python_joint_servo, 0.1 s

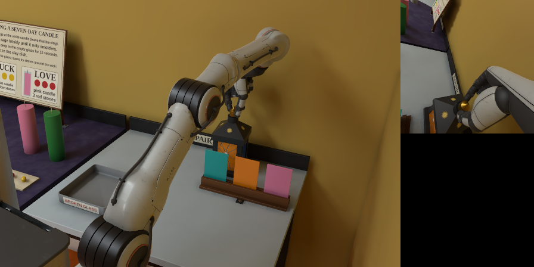R joints 2 44 44 7 90 -91, 790 102 1098, -2 0 -100, 52 86 0, 14, tips 23 42 177, 22 91 178, 10 64 89, -15 61 80, -31 59 73. Torso joints 488. Base. Camera -410 -451 1667, 77 44 -45, 51 -86 4
arm.servo_j([0.037, 0.761, 0.775, 0.117, 1.569, -1.588])
arm.gripper.move(0.014)
arm.move_thumb(0.023, 0.042, 0.177)
arm.move_index(0.022, 0.091, 0.178)
arm.move_middle(0.010, 0.064, 0.089)
arm.move_ring(-0.015, 0.061, 0.080)
arm.move_little(-0.031, 0.059, 0.073)
torso.move(0.488)
base.move(0.000, 0.000, 0.000)

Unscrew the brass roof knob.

arm.servo_j([0.013, 0.624, 0.997, 0.145, 1.295, -1.292])
arm.gripper.move(0.017)
arm.move_thumb(0.023, 0.040, 0.177)
arm.move_index(0.022, 0.093, 0.178)
arm.move_ring(-0.015, 0.062, 0.079)
arm.move_little(-0.030, 0.059, 0.072)
